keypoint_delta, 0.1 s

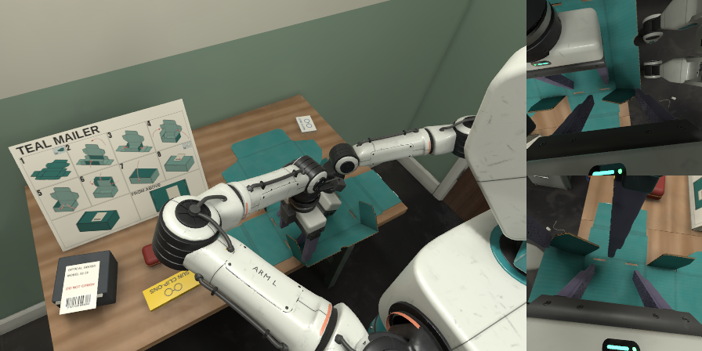R 115 871 518, -42 88 -22, -47 0 88, 90. L 116 811 442, 1 100 -3, 47 -3 -88, 98. Base. Camera 890, 3 78 63, 100 -4 0

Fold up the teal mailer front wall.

R500513497506501497501502504 L490497518494503510498496502
